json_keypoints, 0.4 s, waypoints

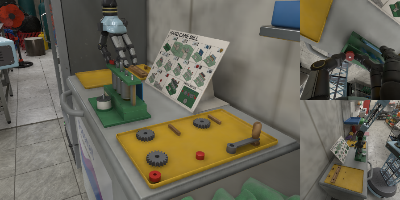R 548 -95 1039, -1 1 -100, 13 -99 -1, 22, tips 0 -24 175, 30 95 176, 0 21 177, -30 106 172. Base. Camera -67 -924 1286, 65 65 -39, 70 -71 0
{"arm": {"points": [548.6, -95.9, 1158.8, 545.0, -74.5, 1038.9, 550.5, -116.1, 1038.6], "thumb": [0.0, -24.3, 175.1], "index": [30.3, 94.7, 176.1], "middle": [0.0, 21.0, 177.0], "ring": [-30.3, 105.6, 171.9]}, "base": [0.0, 0.0, 0.000]}

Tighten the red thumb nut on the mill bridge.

{"arm": {"points": [550.9, -95.0, 1159.6, 547.1, -73.2, 1039.7, 553.1, -115.4, 1039.5], "thumb": [0.0, -25.4, 175.1], "index": [30.3, 94.4, 176.2], "middle": [0.0, 21.8, 177.7], "ring": [-30.3, 107.1, 171.4]}, "base": [0.0, 0.0, -0.001]}
